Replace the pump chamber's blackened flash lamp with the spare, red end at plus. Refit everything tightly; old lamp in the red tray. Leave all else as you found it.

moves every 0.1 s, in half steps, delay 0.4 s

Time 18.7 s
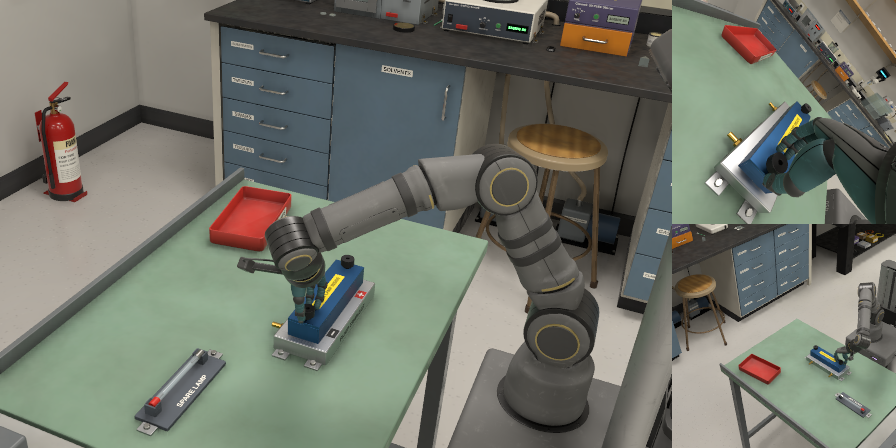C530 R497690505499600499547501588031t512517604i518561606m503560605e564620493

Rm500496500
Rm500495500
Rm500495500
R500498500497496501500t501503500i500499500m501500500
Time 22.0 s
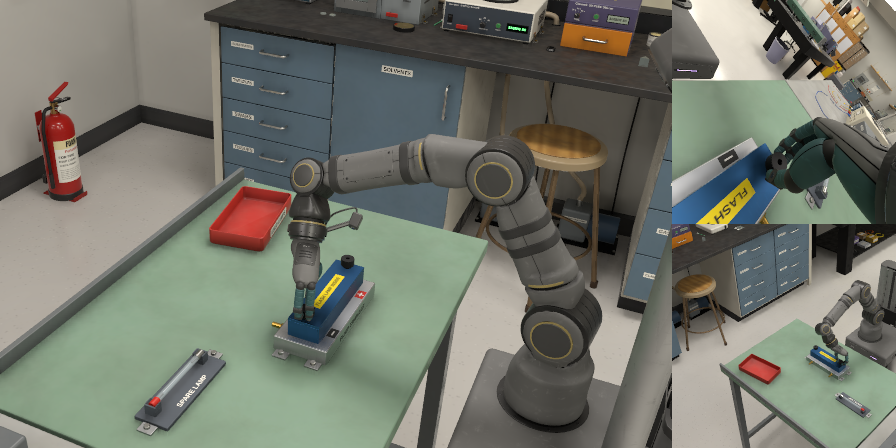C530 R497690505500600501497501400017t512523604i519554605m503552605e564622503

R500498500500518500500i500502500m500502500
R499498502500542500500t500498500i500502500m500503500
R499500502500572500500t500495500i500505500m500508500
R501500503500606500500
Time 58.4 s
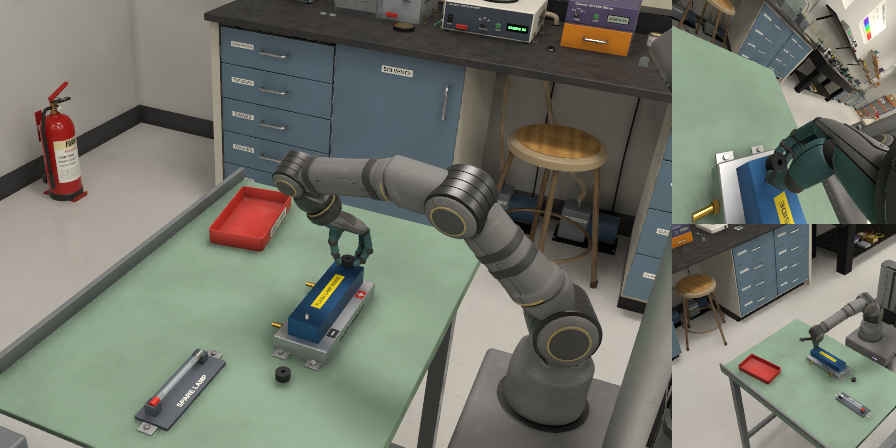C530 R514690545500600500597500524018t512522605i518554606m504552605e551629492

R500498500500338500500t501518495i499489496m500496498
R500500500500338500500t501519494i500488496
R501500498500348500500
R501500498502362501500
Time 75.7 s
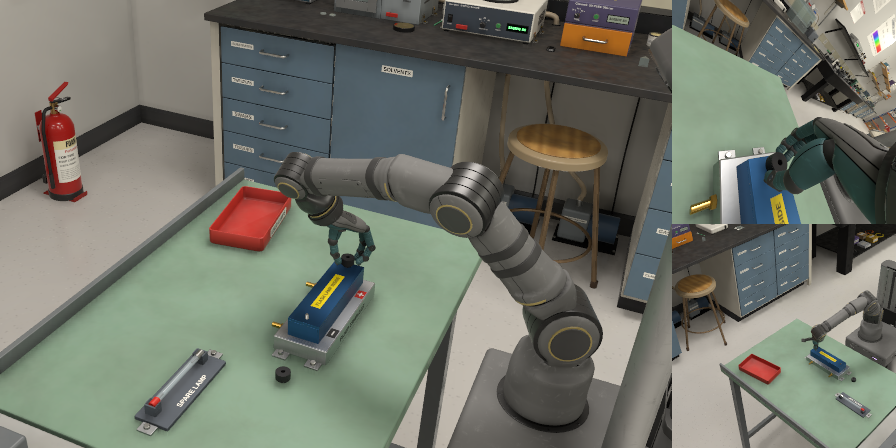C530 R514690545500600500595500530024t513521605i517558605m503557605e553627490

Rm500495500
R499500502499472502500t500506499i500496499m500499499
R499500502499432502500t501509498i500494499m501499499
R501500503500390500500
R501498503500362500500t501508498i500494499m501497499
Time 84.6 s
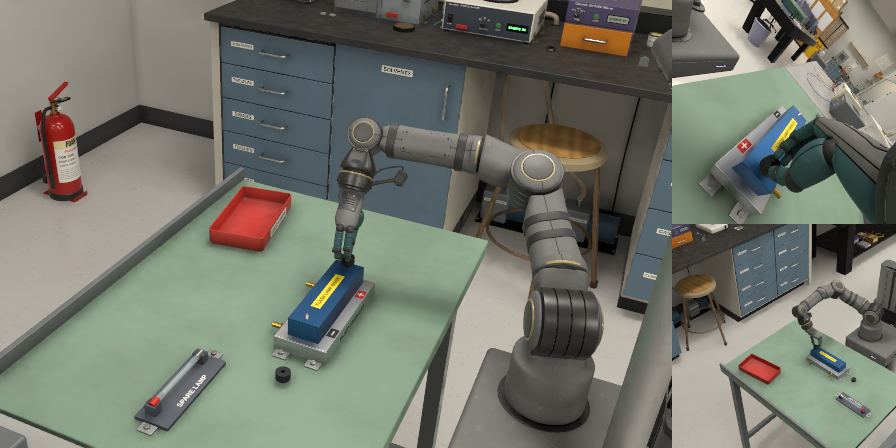C530 R514687545500600500475500403010t512527603i517549604m504550605e590645542

hold
hold
hold
R503498509500518500500
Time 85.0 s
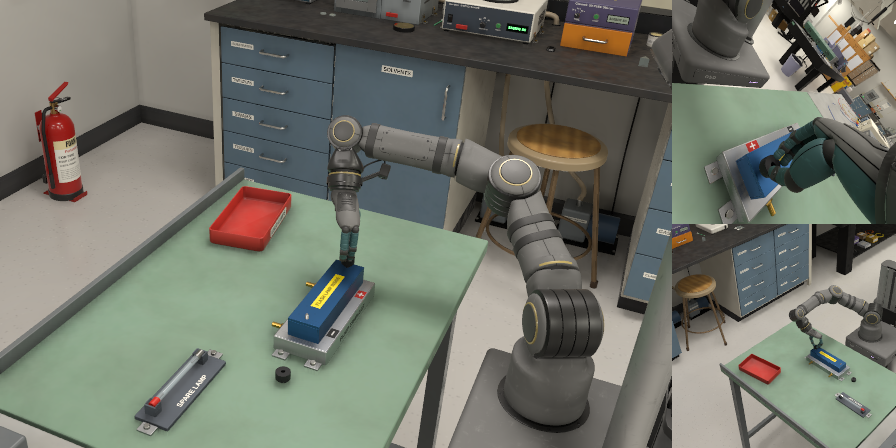C530 R514687545499600500501500400010t512527603i517549604m504550605e583647542

R507488517500538500500
R518484542500566500500
R530486569500588500500
R541494595501608498500t501506498
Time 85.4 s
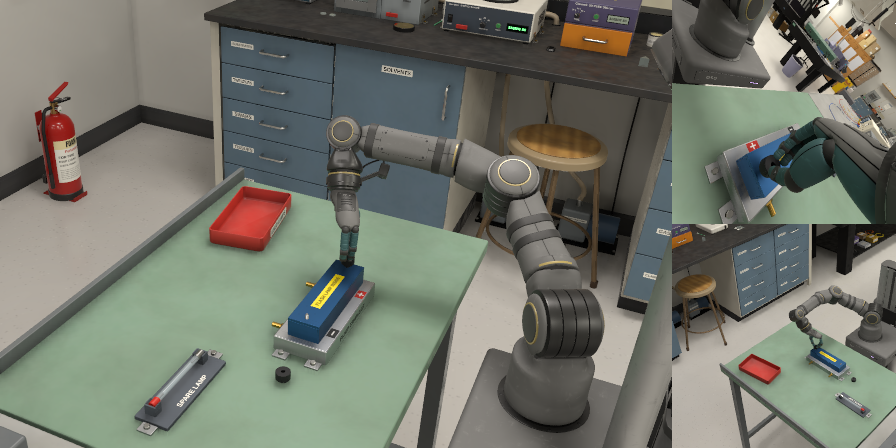C530 R514687545500600500501500400010t512527603i517549604m504550605e582647542

R547506610501618498500
R535514581500604500500t500502500i500493498m500496499
R521512547502568501500t499489504i501505502m499503502
Rt499495504i501500502m499499502
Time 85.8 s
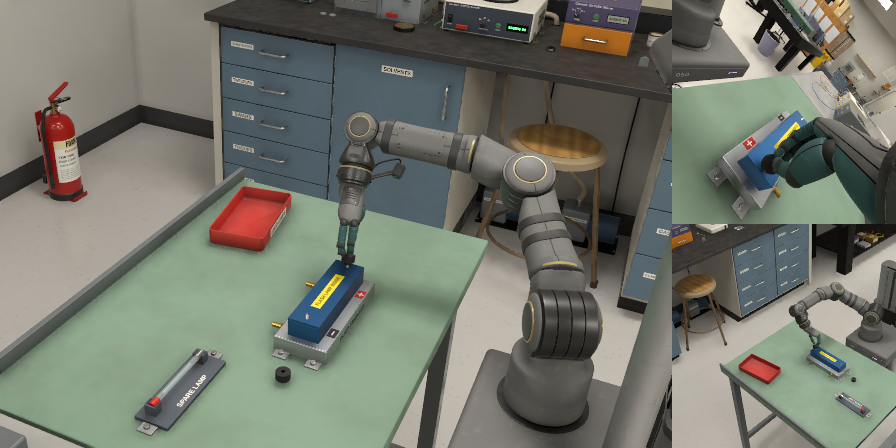C530 R516685550500600500468500405000t514538600i517547604m504550605e589645542

Ri500499501
Rt500502501i500496500m500496501
Rt500505500i500495500m500496500
Ri500497500m500499500
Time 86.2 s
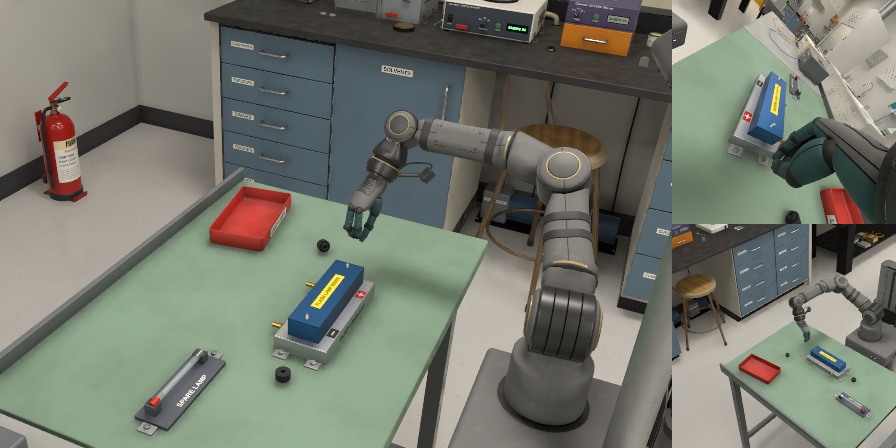C530 R522687563500600500425500434001t513533602i518547604m504546604e604641540

Rt500507498i500495498m500498499
Rt501513495i499490496m501495498
Rt502514495
Rt501505499i499499500m500499500
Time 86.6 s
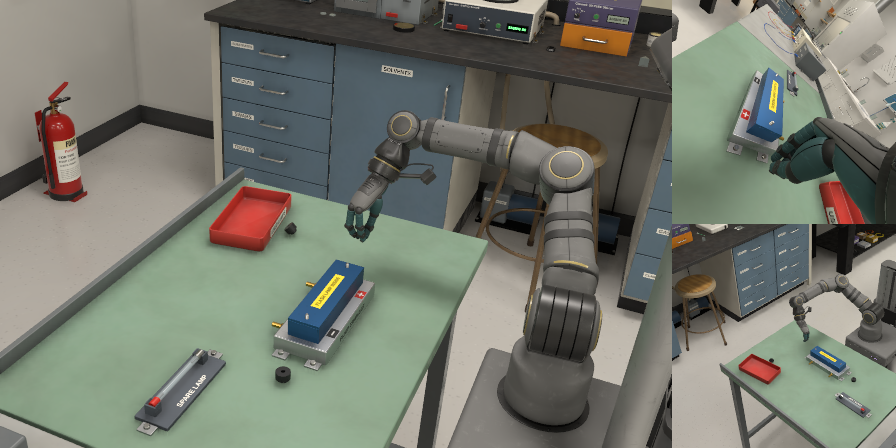C530 R522687563500600500424500435000t513534605i518544606m503543605e605641539

Rt501503499i500501500
Rt501503499
hold
hold
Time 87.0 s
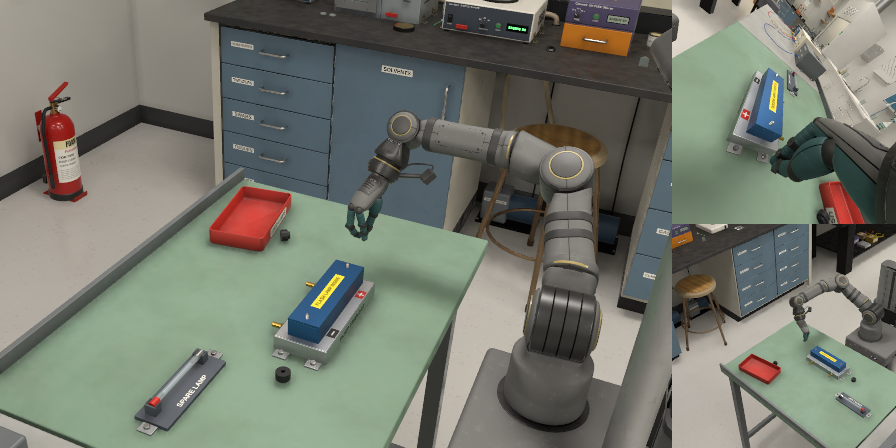C530 R522687563500600500424500435000t511535604i518540605m504541605e605641539

hold
hold
hold
hold
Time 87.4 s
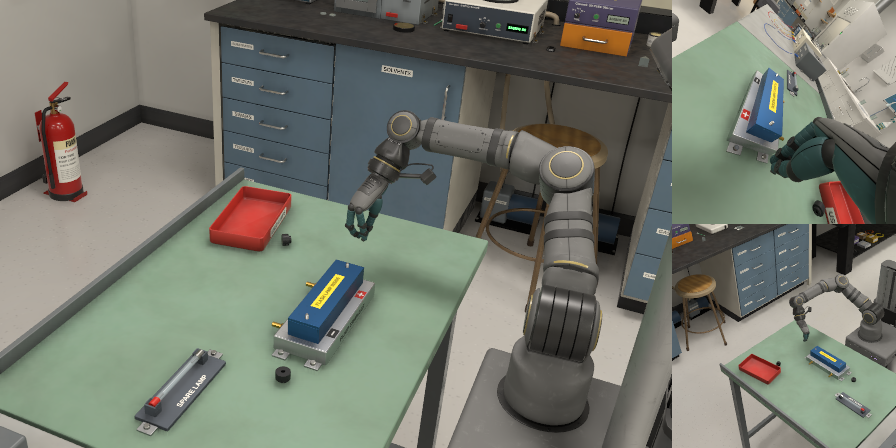C530 R522687563500600500424500435000t511534605i518540605m503541605e605641539

hold
hold
Ri500501500
hold
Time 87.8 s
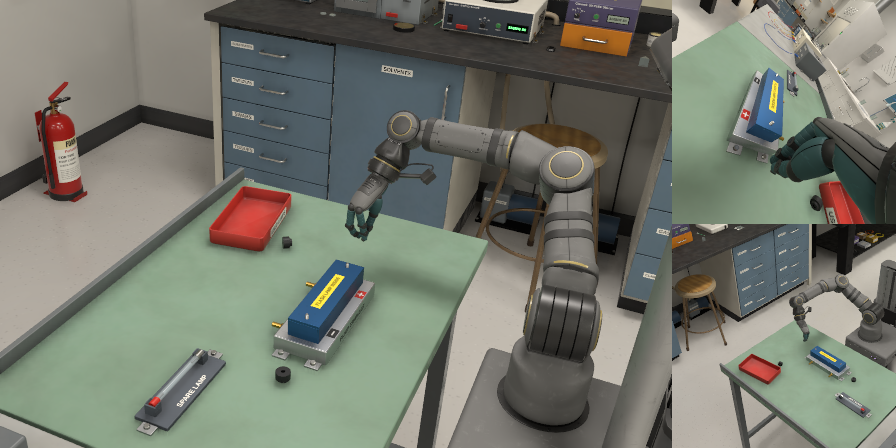C530 R522687563500600500424500435000t511534605i518540605m503541605e605641539

hold
Ri501501500
hold
Rt501503499
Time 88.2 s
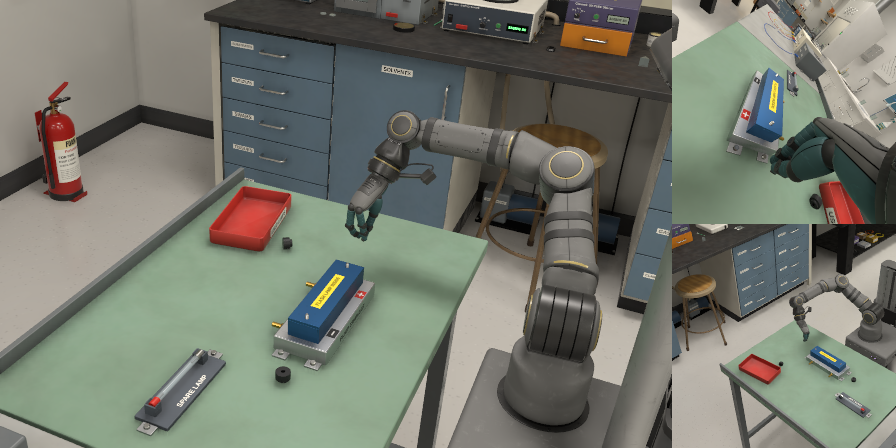C530 R522687563500600500424500435000t511534604i519540605m503541605e605641539

hold
hold
Rt500503499
hold
hold
hold
hold
hold
hold
hold
hold
hold
hold
hold
Ri500501500
hold
hold
hold
hold
hold
hold
hold
hold
hold
hold
hold
Rt501503499
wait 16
Rt500504499
hold
hold
Rt501503499
hold
hold
hold
hold
hold
hold
hold
hold
hold
hold
Rt501504499
hold
hold
hold
Rt500503499
hold
hold
Rt501503499
hold
hold
Ri499499499
hold
Rt501504499
hold
hold
hold
hold
Rt501504499i501500500
hold
Rt501503499i501501500
hold
Rt500502499
Rt500503499i500501500
hold
hold
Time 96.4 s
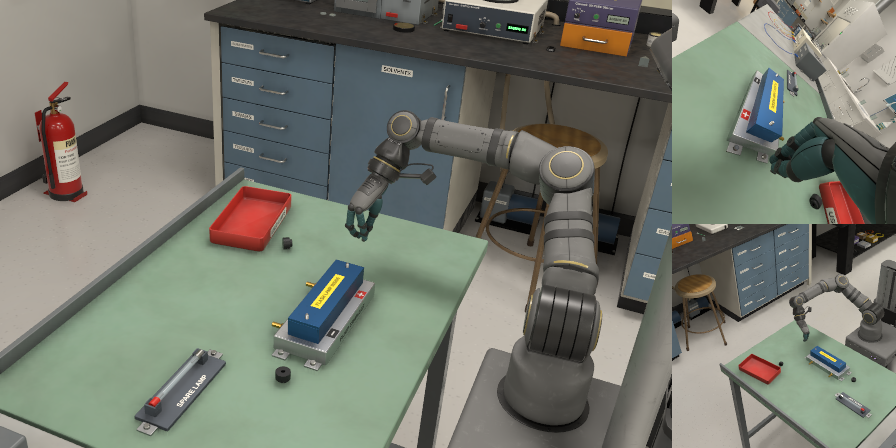C530 R522687563500600500424500435000t511534604i519540605m503541605e605641539

hold
hold
hold
hold
hold
hold
hold
hold
hold
hold
Ri500501500
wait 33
Rt501503499
hold
hold
Rt501504499
hold
hold
Rt501503499
hold
hold
hold
hold
hold
hold
hold
hold
Rt501504499
hold
hold
Rt501503499
hold
hold
hold
hold
Ri499499499
hold
Rt501504499
hold
hold
R500488500t501500499i501504501m500503500
R500474500t501489500i502515502m500513501
R500470500t501480500i502522502m500517501
Rt500481500i500523500m500519500
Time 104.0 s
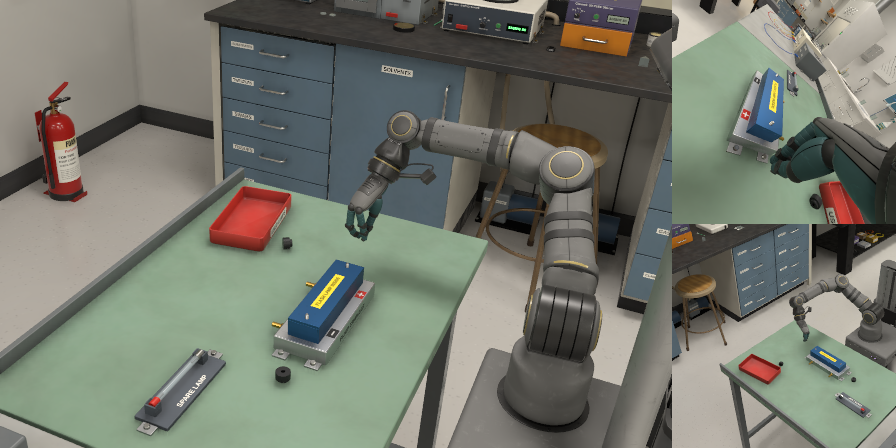C530 R522687563500600500424500435000t511534604i518540605m503541605e605641539

Rt500487500
Rt500495500i499507498
hold
hold
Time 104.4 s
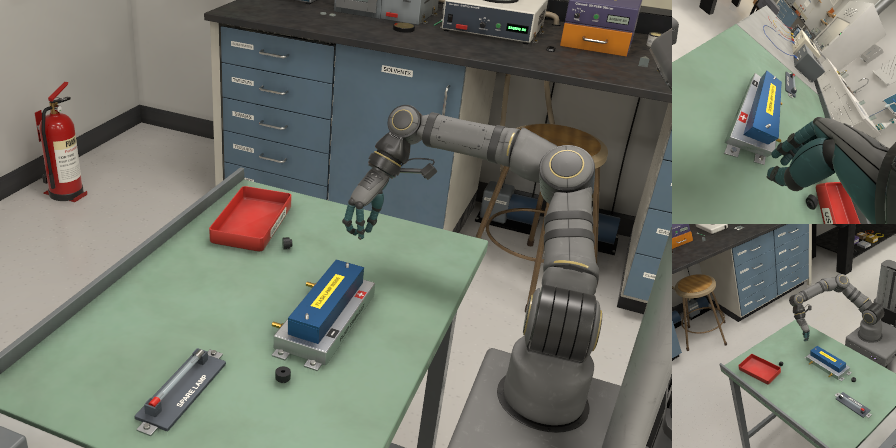C530 R522684563500600500424500435020t512522605i519555608m503555606e605640539

R500498500t501501500i499499500
R501490503500504500500
R503472505501508504500
R507448511504516508500
R511420512506524513500e525458462
